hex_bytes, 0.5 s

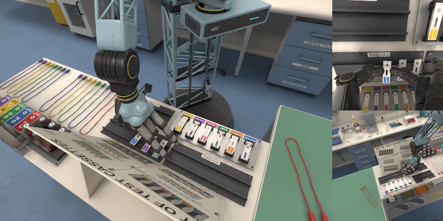R -116 538 365, 5 100 -4, 84 -6 -54, 12, tips 0 -20 158, 30 116 164, 0 15 161, -30 116 164. Camera 565, -4 75 66, 100 5 0

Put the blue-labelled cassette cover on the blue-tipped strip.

999BE67578007FE7E3F17800800800800800800800800800800800800
